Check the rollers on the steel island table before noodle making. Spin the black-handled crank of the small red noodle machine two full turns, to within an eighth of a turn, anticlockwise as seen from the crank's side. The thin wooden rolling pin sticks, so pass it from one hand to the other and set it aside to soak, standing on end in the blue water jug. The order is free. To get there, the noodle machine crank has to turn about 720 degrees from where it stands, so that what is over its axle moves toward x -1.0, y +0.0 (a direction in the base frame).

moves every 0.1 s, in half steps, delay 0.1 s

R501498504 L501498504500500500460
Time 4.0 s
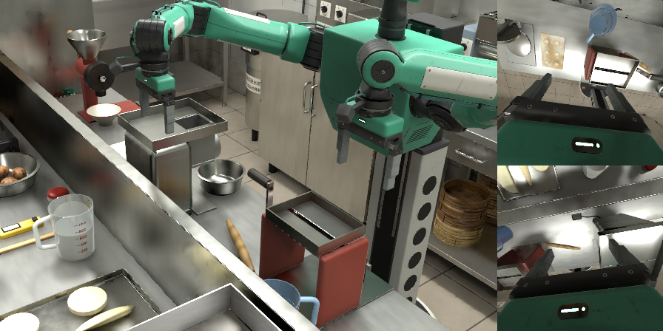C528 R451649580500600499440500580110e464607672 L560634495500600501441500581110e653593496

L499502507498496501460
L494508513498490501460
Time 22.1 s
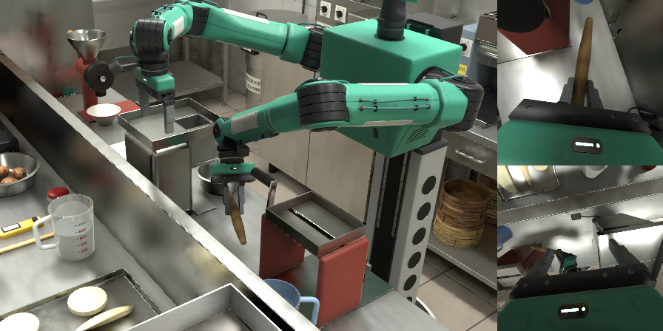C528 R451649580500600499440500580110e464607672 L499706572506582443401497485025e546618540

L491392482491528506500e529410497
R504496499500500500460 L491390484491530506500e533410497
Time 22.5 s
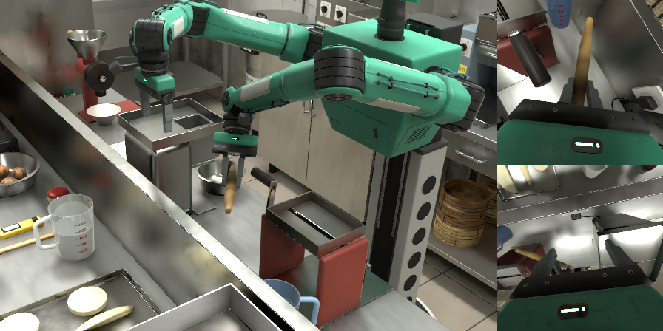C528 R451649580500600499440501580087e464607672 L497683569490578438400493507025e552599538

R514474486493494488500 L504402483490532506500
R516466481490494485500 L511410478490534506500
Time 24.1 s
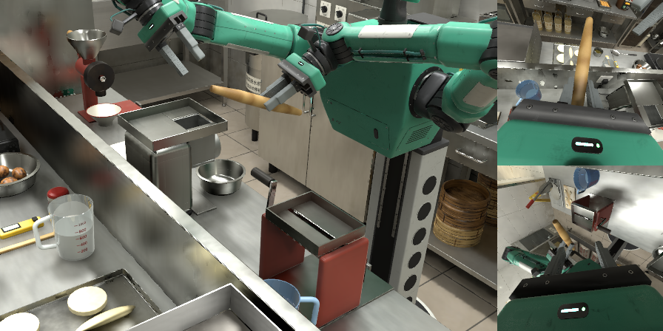C528 R477601554565570471444570544060e471605650 L514621549422554469461496592025e623574505

R551442471488492481500 L526442485491530506500
R542452476490494485500 L523452487493526505500
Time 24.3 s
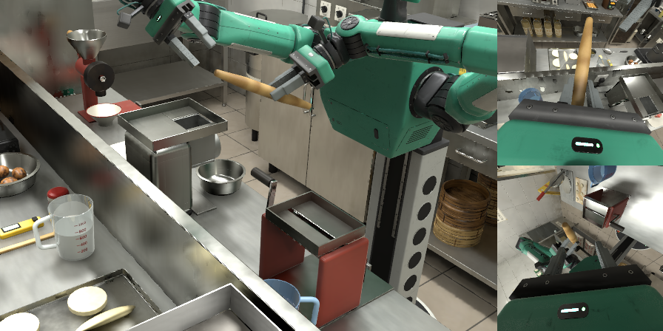C528 R483594551571564471448576539060e473604645 L517614547417551478473498596025e633578502

R531462485491496489500 L516464491495520504500
R522472491494496491500e515488479 L510472494495514504500
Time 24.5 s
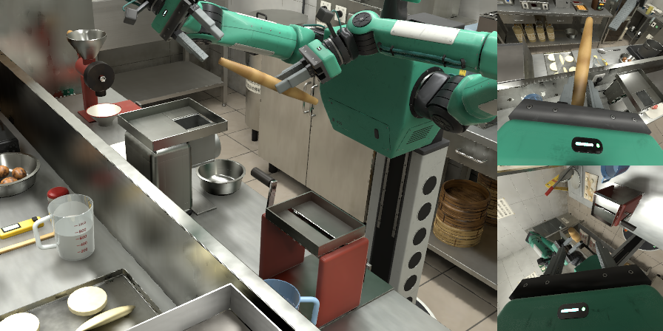C528 R488590548575559470451580535060e475603642 L520609545414549484481500598025e641581500

R512484497 L504484500
hold
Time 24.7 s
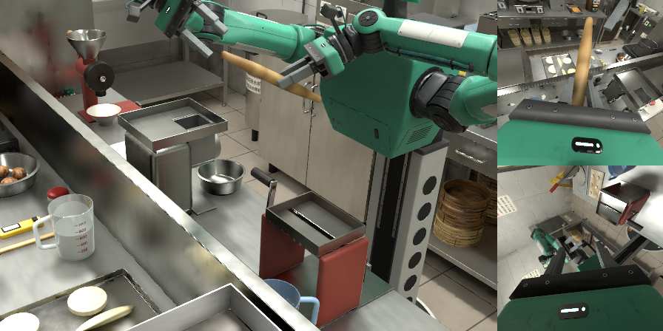C528 R489587547577557470453581533060e477602640 L521607544413548487486501599025e645584499

hold
R500498504 L501498504
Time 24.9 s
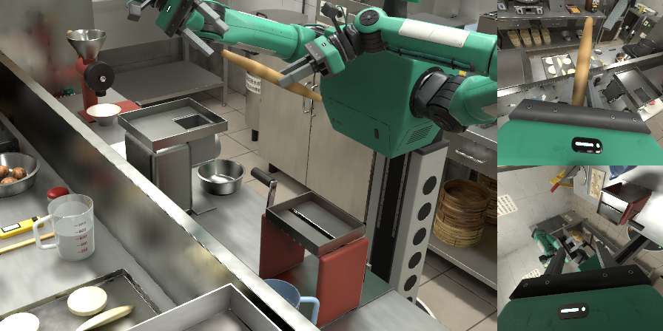C528 R490587547577557470453582533060e477601639 L521607544413548487486501599025e645584499

hold
R505500502
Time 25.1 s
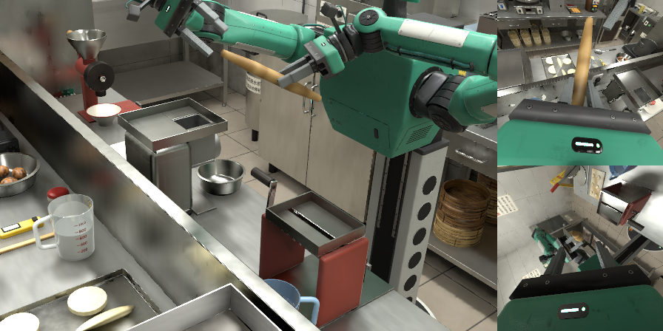C528 R489587547577557470453582533060e477601639 L521607544413548487486501599025e645584499

R514506497
R524514490
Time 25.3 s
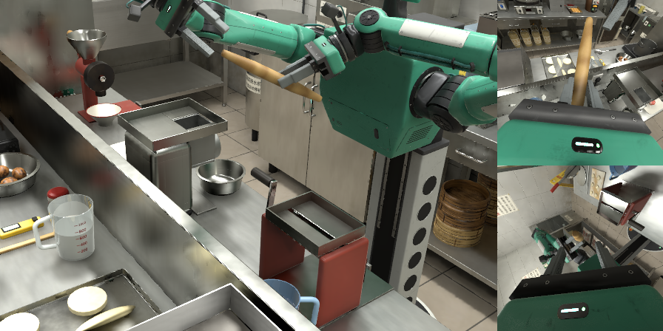C528 R490587546577557470453582533060e477601639 L521607544413548487486501599025e645584499

R536524481
R544530476
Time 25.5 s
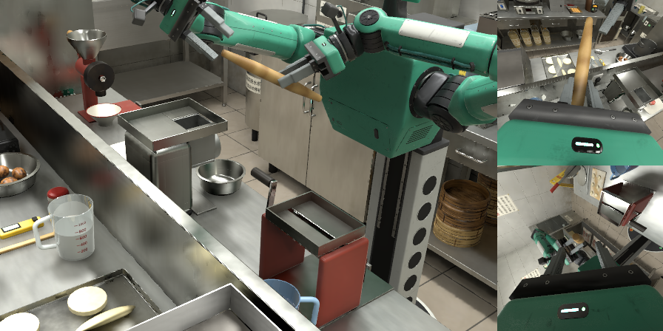C528 R493589544577557470453582533060e477602639 L521607544413548487486501599025e645584499

R545528478
R541524484
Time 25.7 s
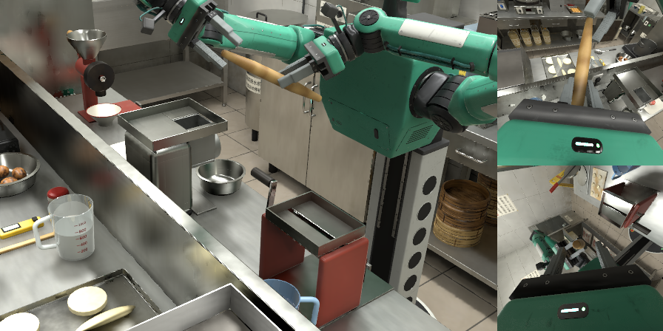C528 R498593541577557470453582533060e476605638 L521607544413548487486501599025e645584499

R529518491
R518512497
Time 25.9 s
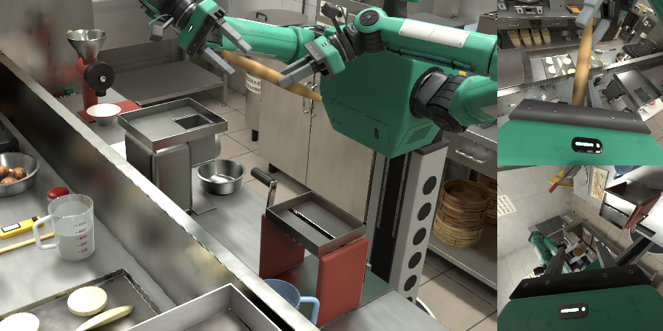C528 R502596539577557470453581533060e476607637 L521607544413548487486501599025e645584499

R510504503
hold
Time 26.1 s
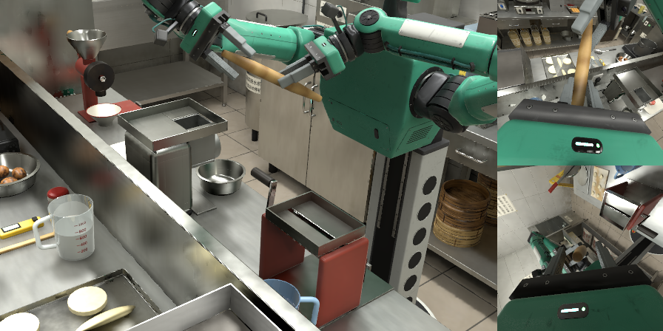C528 R503597539577557470453582533060e476608637 L521607544413548487486501599025e645584499

R501498504
R501498504500498500460
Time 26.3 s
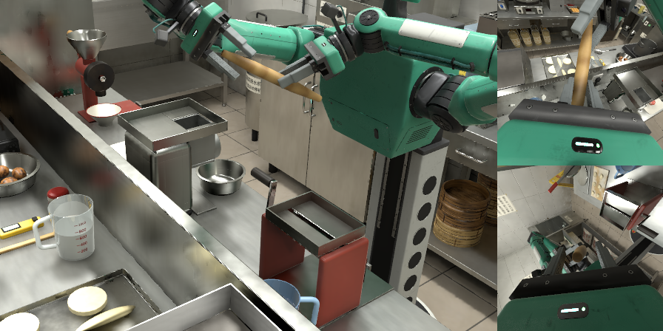C528 R504597539577557470453582533060e476608637 L521607544413548487486501599025e645584499

R501498504500498500460
R500498504500500500460
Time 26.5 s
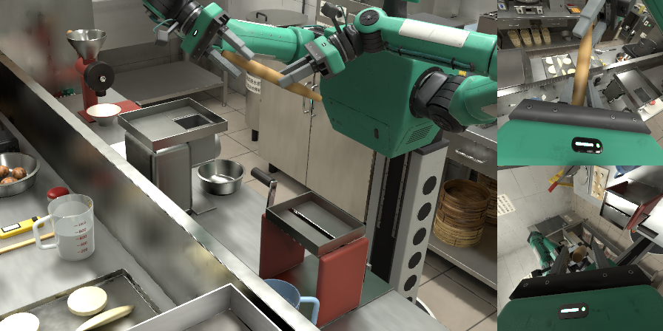C528 R504597539577557471452582533035e476608637 L521607544413548487486501599025e645584499

R500498504500500500476
hold
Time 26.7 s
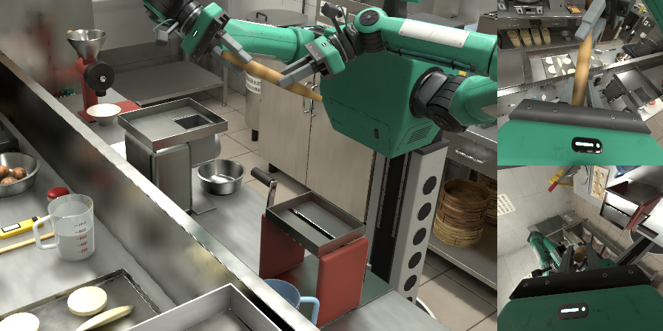C528 R504597539577557471453582533024e476608637 L521607544413548487486501599025e645584499

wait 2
R500498506
R501496508
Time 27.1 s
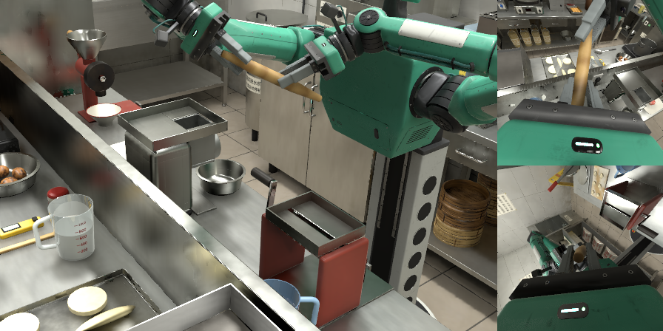C528 R504597539577557471452582533024e476608637 L521607544413548487486501599025e645584499

hold
R501496508
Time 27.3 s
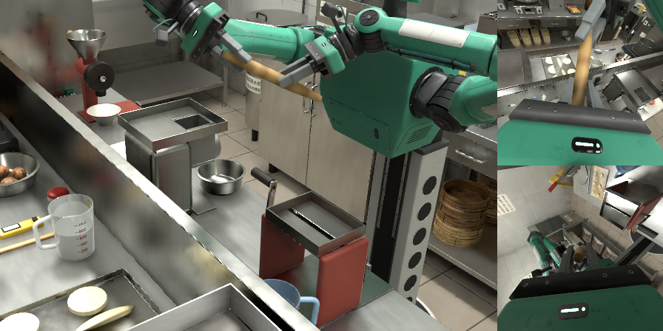C528 R504597539577557471453582533024e476608637 L521607544413548487486501599025e645584499

L501498502
hold
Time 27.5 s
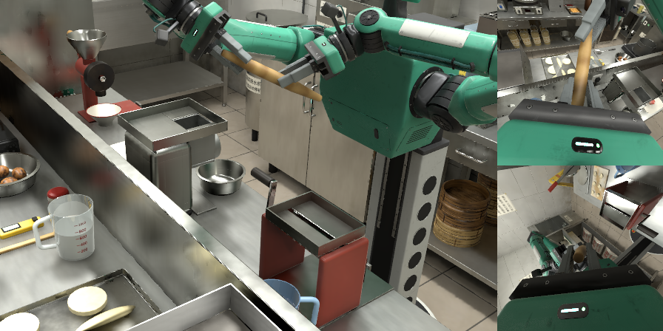C528 R504597539577557470452582533024e476608637 L521607545413548488487501599025e645584499

L501498502500498500535
hold
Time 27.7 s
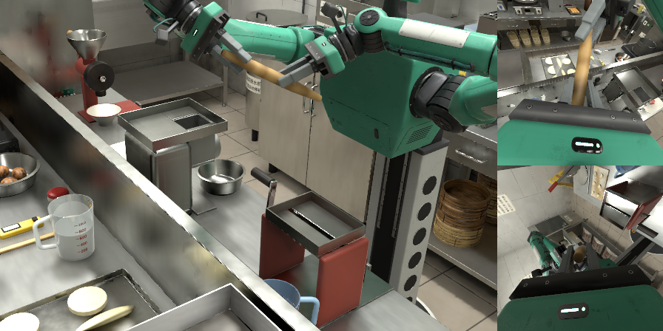C528 R504597539577557470453582533024e476608637 L521607545413548488487501599025e645584499

hold
hold
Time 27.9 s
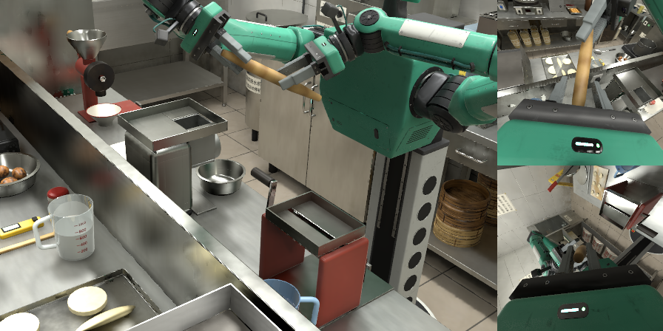C528 R503597539577557471452581533024e476608637 L521607544413548487486501599059e645584499

R501498504
L506496504
L515492505
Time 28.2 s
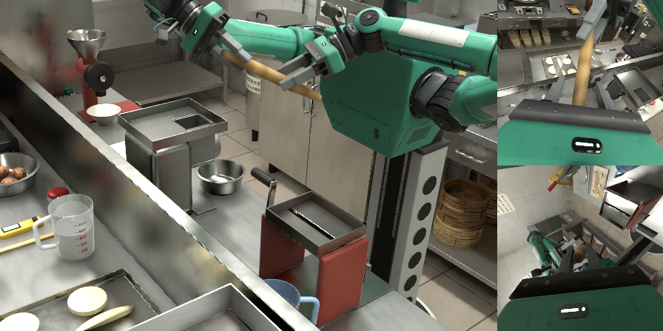C528 R504597539577557471452581533024e476608637 L521607544413548487486501599060e645584499

R504504499499502503500e502496499 L527484508
R506514489497504508500e503494497 L539476510
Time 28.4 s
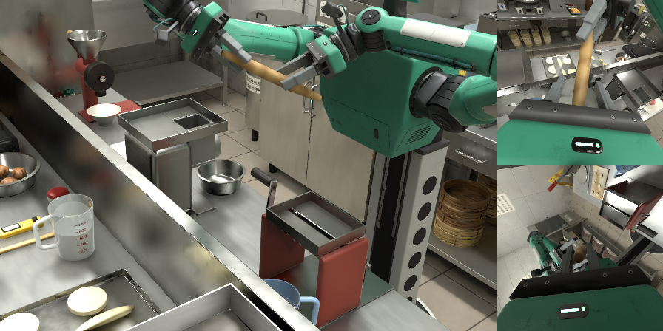C528 R503597539577557471452581533024e476608637 L521607544413548487486501599060e647584499

R508526477497504514500 L543474511
R510536466495506519500 L543474511
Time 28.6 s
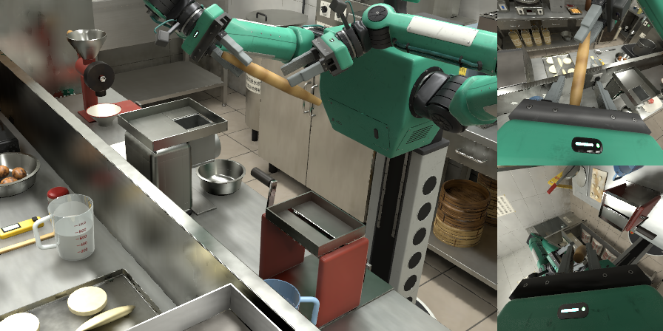C528 R504598538576558470451581533024e476607638 L525605545413548487486501599060e650584499

R512548454495508526500 L534476510
R511556448493508531500 L523482510502500499500e517498506
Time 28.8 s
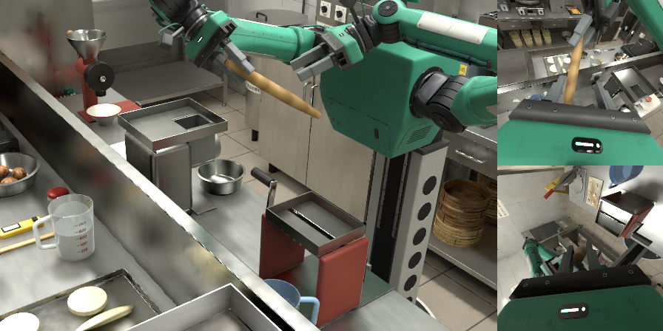C528 R505602534570564467445577533024e477607636 L531601546413548487486501599060e654585500

R512562444492510533500 L514490507
R512562444492512533500
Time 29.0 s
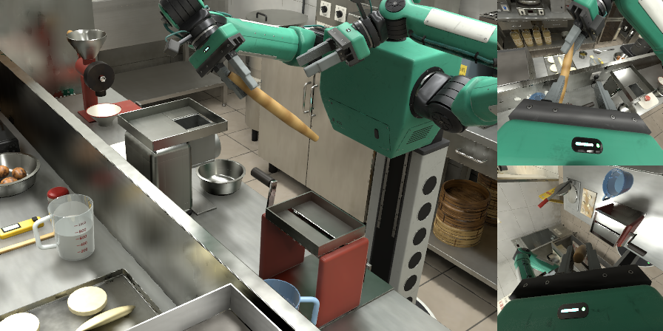C528 R506609527561570464438571533024e479606634 L533600546413548487486501599060e656585500

R512564444492510533500e520492475
R510564444493510535500 L500498504
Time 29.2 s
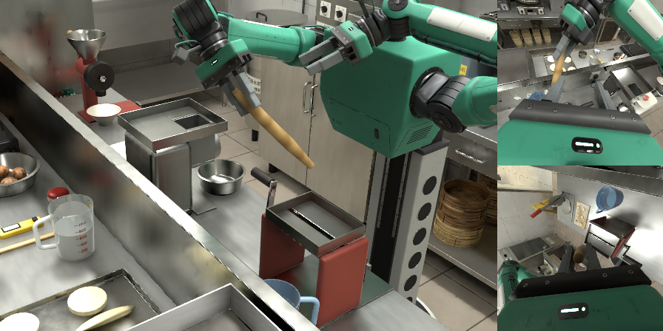C528 R508616521550576459431564534024e480606631 L534599547413548487486501599060e657585501

R509564447493510535500
R508566449492510533500
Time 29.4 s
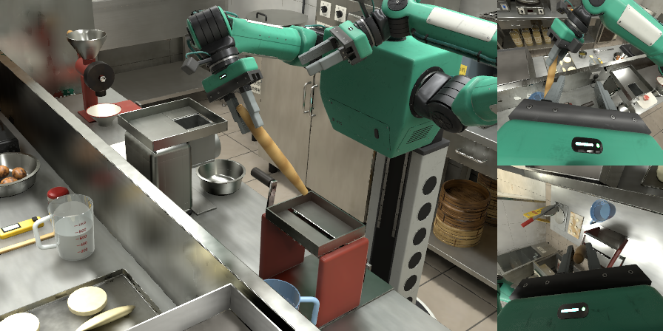C528 R508621516542580456426558534024e483605629 L534599547413548487486500599060e657585501

R505566448492510533500
R505566448492512533500e533498463
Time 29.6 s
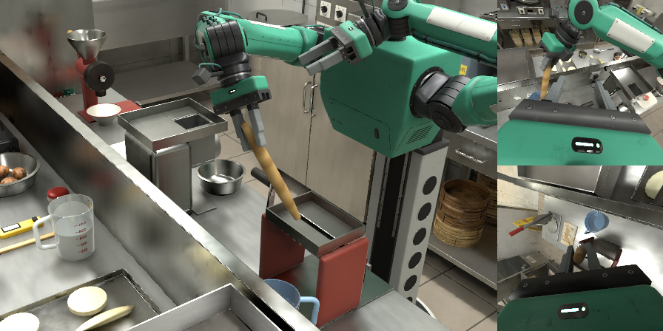C528 R510630508526584452419546536024e485605625 L534599547413548487486500599060e657585501

R507558454493510531500e533498465
R507548463493508526500e531500466
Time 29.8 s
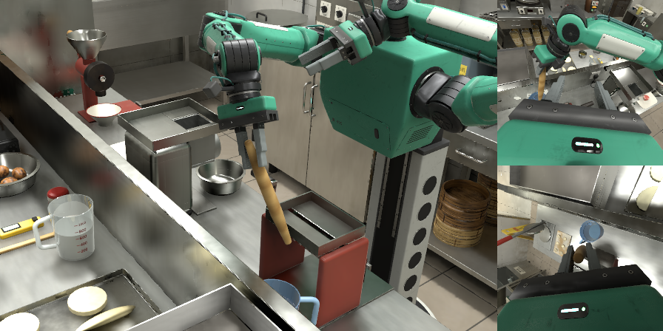C528 R510638502514585449415537538024e488605622 L534599547413548487486501599060e657585501

R504536473496506521500e527500472
R501524482498504516500
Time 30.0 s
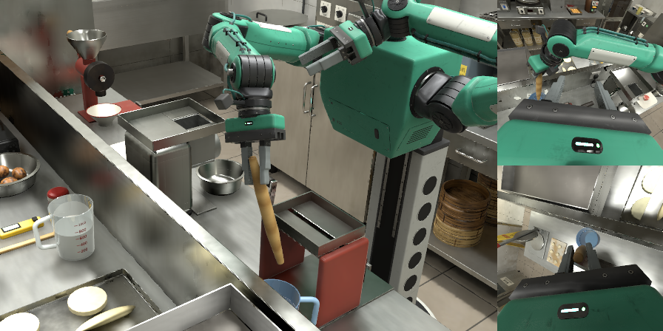C528 R511643498506585447413531539024e492604619 L534599547413548487486500599060e657585501

R501512491497504510500 L500498504
hold
